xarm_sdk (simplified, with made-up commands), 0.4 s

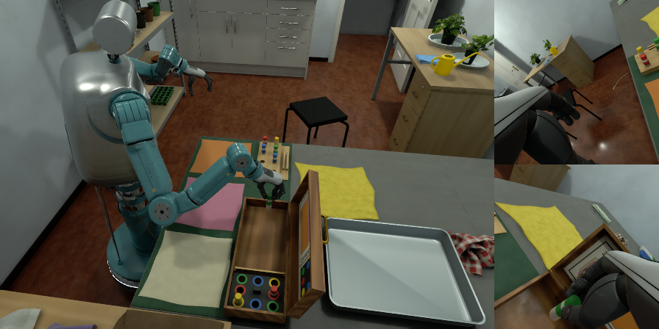R 426 -501 149, 0 0 -100, 95 -32 0, 11, tips 15 33 124, 21 58 126, 4 59 125. L 426 173 227, 9 0 -100, -100 4 -9, 70, tips 15 -4 125, 21 -89 126, 4 -89 125. Base. Camera 32 -1121 927, 34 68 -66, 90 -44 0
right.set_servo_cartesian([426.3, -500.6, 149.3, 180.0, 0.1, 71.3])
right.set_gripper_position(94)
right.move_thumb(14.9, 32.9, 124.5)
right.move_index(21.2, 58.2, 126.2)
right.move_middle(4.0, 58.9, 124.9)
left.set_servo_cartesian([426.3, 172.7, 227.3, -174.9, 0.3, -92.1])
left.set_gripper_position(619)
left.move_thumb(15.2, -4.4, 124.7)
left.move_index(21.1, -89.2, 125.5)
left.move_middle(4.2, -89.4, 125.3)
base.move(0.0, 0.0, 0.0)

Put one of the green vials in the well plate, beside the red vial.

right.set_servo_cartesian([381.5, -585.3, 150.5, 180.0, 0.5, 71.0])
right.set_gripper_position(0)
right.move_thumb(17.5, 47.7, 119.7)
right.move_index(20.1, 46.4, 122.3)
right.move_middle(4.6, 55.4, 123.4)
left.set_servo_cartesian([426.5, 173.0, 227.3, -174.9, 0.4, -92.1])
left.set_gripper_position(620)
left.move_thumb(15.3, -4.1, 124.7)
left.move_index(21.0, -89.0, 124.7)
left.move_middle(4.2, -89.8, 126.0)
